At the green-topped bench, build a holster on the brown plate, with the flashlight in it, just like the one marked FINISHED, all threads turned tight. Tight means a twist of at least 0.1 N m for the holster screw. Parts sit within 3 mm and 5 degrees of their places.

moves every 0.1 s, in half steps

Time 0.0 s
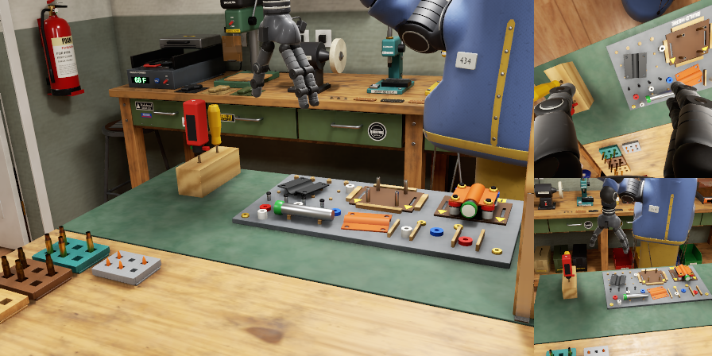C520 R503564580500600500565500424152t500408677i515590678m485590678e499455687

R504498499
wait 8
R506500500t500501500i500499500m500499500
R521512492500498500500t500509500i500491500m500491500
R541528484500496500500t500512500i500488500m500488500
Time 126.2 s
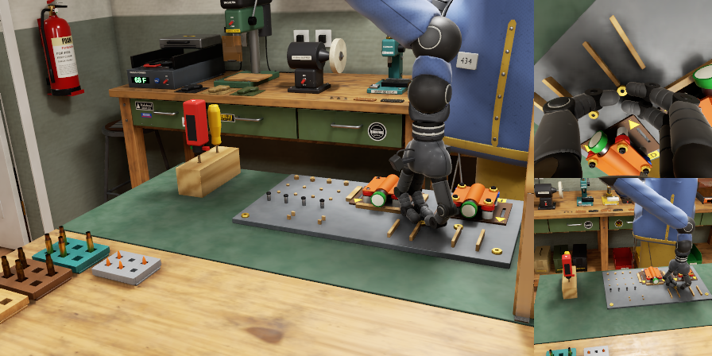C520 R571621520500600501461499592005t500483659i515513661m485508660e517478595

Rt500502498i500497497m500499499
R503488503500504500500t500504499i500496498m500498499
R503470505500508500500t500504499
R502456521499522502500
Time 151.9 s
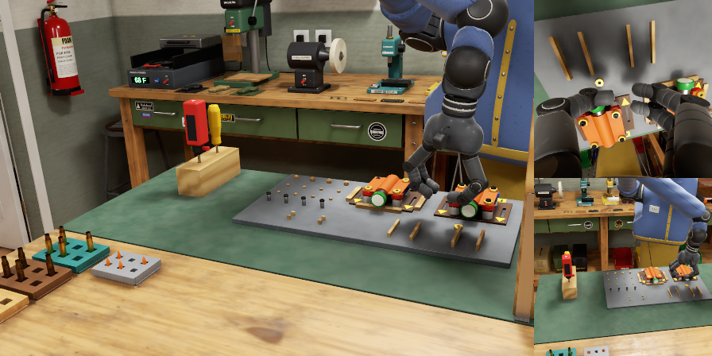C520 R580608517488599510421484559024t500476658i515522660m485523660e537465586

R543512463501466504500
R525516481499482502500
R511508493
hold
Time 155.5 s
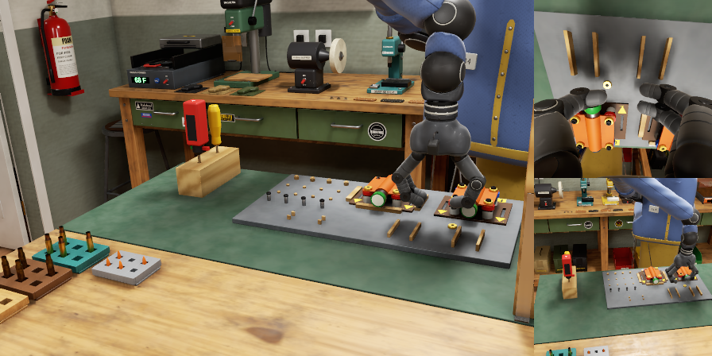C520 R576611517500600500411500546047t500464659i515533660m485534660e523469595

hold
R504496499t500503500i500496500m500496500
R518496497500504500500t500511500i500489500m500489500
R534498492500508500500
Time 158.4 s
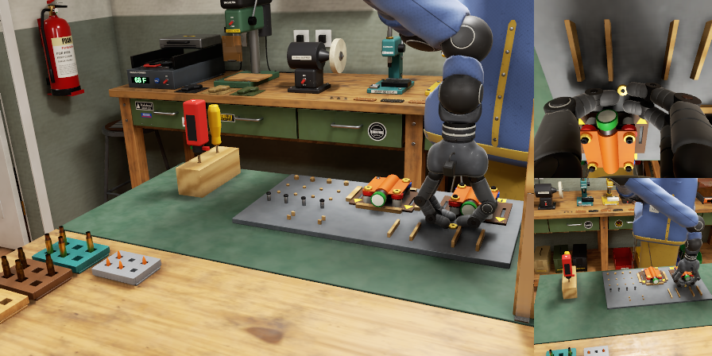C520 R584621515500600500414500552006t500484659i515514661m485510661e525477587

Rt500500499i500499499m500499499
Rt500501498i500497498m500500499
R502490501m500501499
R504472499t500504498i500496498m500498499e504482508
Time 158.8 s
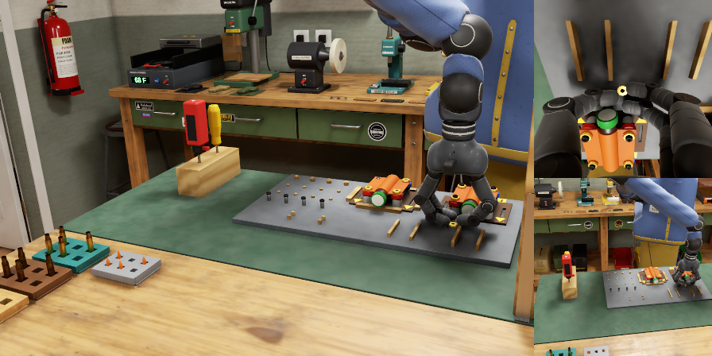C520 R584619515500600500414500552006t500483659i515514661m485509660e525476587

R499452508500498500500e502468521
R491440522500492500500e492458539
R478446543500482500500
R464470566500472500500
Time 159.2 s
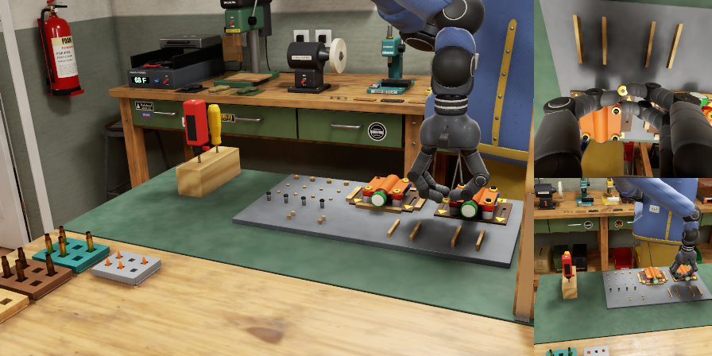C520 R581608522500600500410500543004t500484659i515514661m485507659e524467596

R456490580500464500500
R452496585500456500500
R454498586502454501500e462478574
R456498587502454501500e468478574
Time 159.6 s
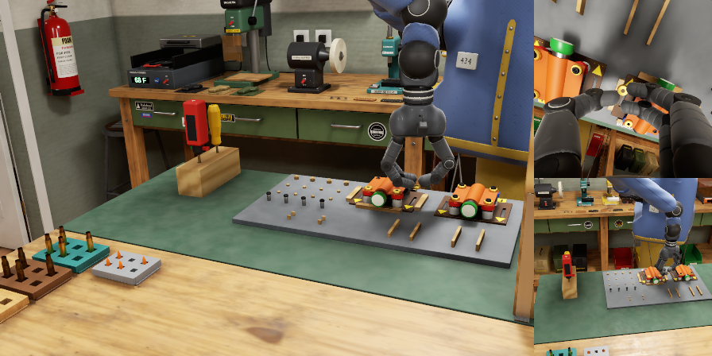C520 R569608541500600499401500511004t500484659i515514661m485507659e515462612

R456498587502454501500e467482576
R454498586502456501500e464488579
R456498580502462501500e467492578
R462500574502470501500e471494571
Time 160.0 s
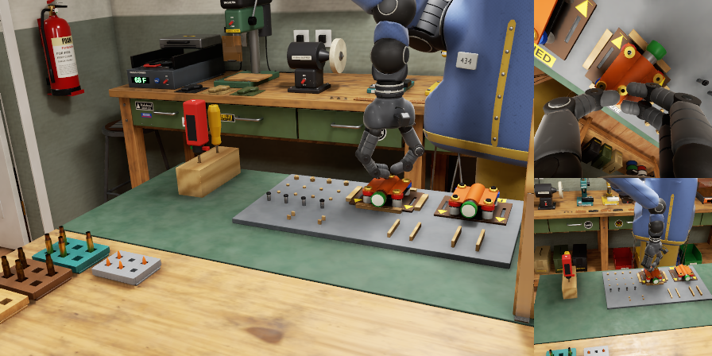C520 R559608560501600499402500480004t500484659i515514661m485507659e508458630

R471504558502478501500e477500553
R482508536502488501500
R493510517502494501500
hold
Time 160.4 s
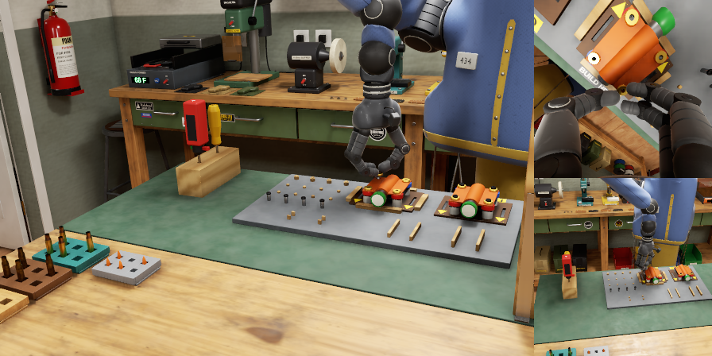C520 R555610567501600500404501471004t500484659i515514661m485507659e504459638

R502498501
hold
hold
R502506501499500502500
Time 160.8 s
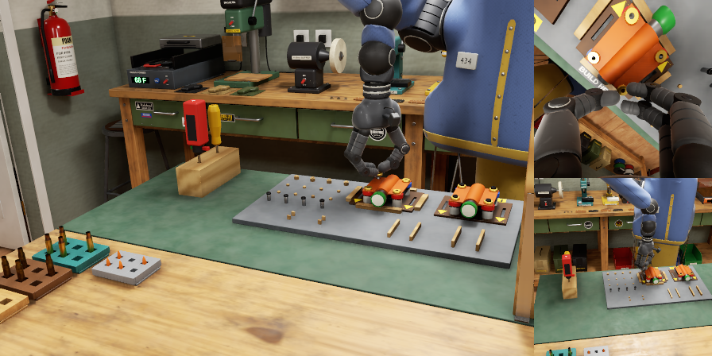C520 R555610567500600500404500471004t500484659i515514661m485507659e504459638

R500510500
R502506501
hold
hold
R503498499
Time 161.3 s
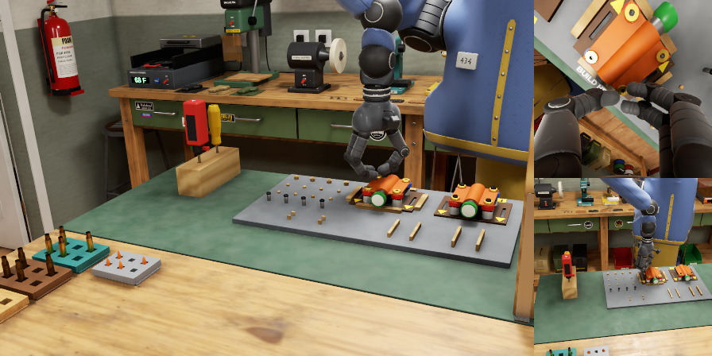C520 R555612567500600500404500471004t500484659i515514661m485507659e503459637

Rt500502499i500496498
Rt500501500i500499499
Rt500499500i500501500m500501500
Rt500498500i500503500m500503500
Rt500496500i500504500m500504500
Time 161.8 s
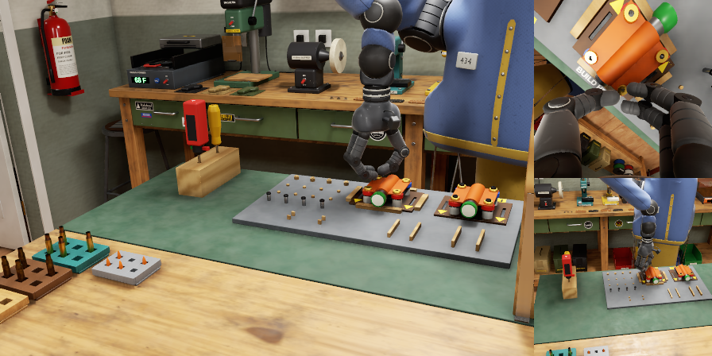C520 R555612567500600500404500471006t500483659i515515661m485508659e503460637

Rt500491500i500509500m500514501
Rt500494500i500507500
hold
Ri500501499
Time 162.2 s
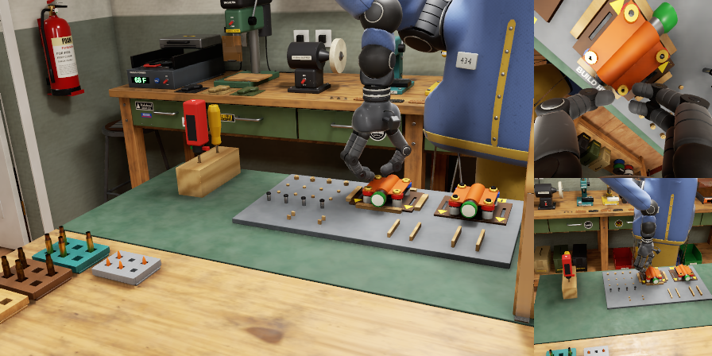C520 R555612567500600500404500471023t500476659i515523661m485521660e503460637

Rm500502500
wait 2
R503496499
R497482497500502500500
R488470492500506500500
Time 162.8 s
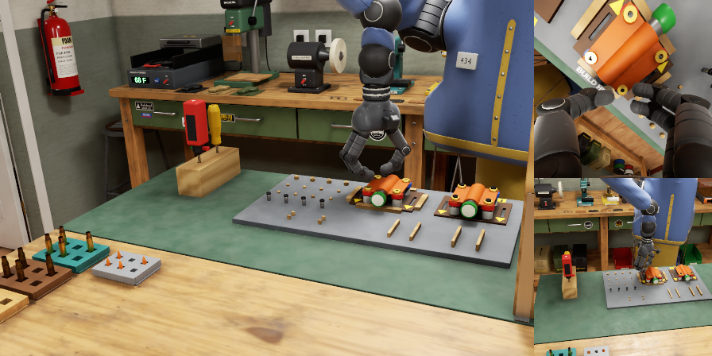C520 R554610567500600500404500472024t500476659i515522660m485522660e503459638

R457476476500518500500e496496518
R429492459500534500500e489512509
R414500447500546500500
R412500447500550500500
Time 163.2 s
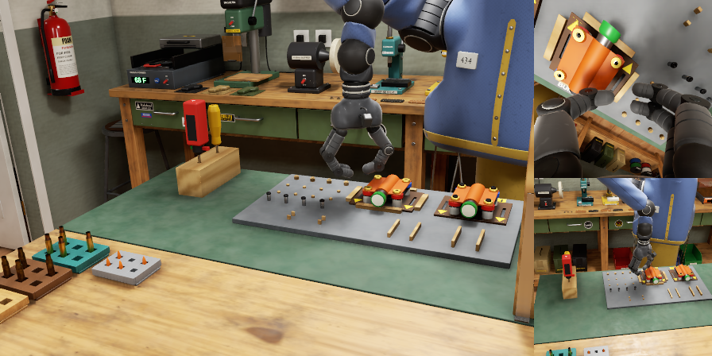C520 R540608559500600500400500495024t500476659i515522660m485522660e501460641

R418498453499546502500
R429502459499538502500
R451508470499526502500e480536491
R471514480499516502500e472548495
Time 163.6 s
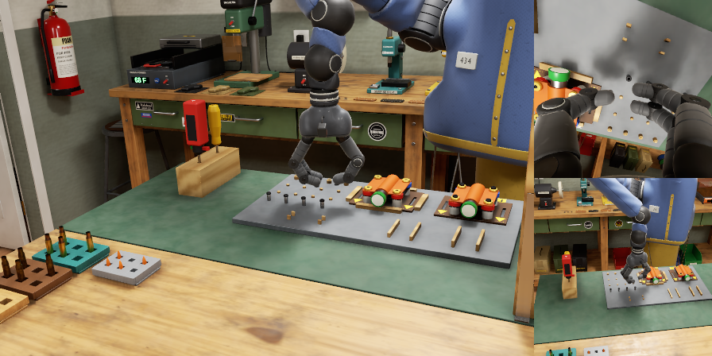C520 R524609550501600501403501524024t500476659i515522660m485522660e497467640

R488512492e477538499
Re492516499
R504496499
R504496499499500502500
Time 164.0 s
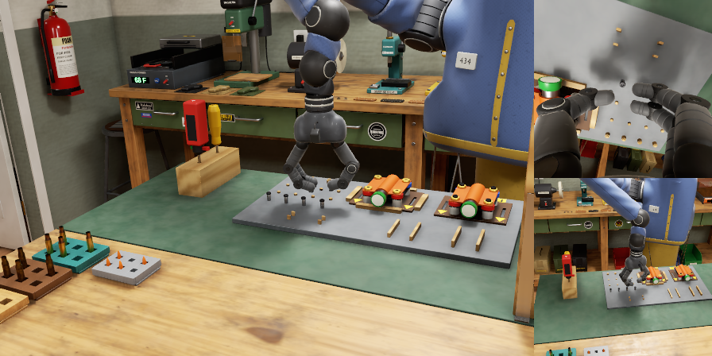C520 R522611549500600500404500527024t500476659i515522660m485522660e495471640

R504498499t500503500i500497500m500497500
R505510497t500503499i500499500m500498500
R506520495t500503500i500497500m500497500
R503522497t500501499i500499500m500499500
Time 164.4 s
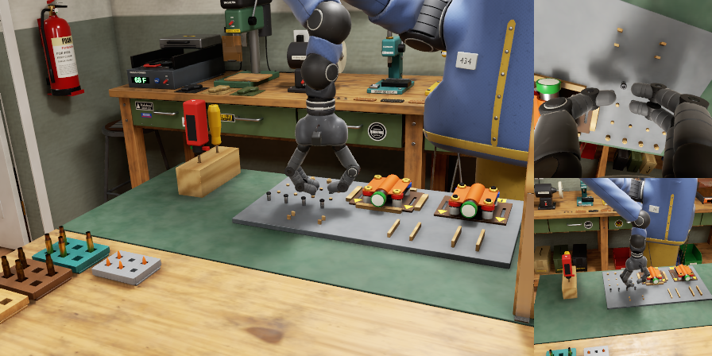C520 R523613548500600500404500527020t500478659i515521660m485520660e494472639

R503518499t500501500i500499500m500499500
R504508501t500501499m500499499
Rt500499500m500499500
Rt500500501
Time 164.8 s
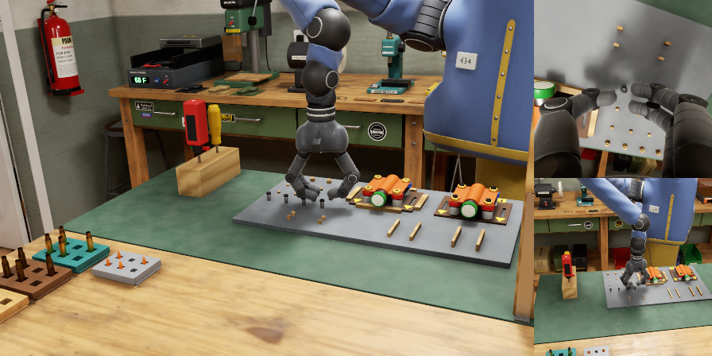C520 R523616548500600500404500527018t500479658i515520660m485519660e494474638

hold
hold
R500500500
R499500502502498501500t500500499
hold
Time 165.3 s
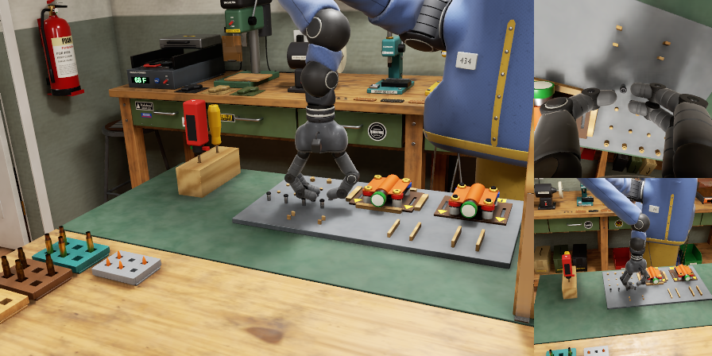C520 R522616548500600501404500526018t500479659i515520660m485519660e494474638

hold
Rt500504500i500496500m500496500
Rt500505500i500495500m500495500
Rm500495500
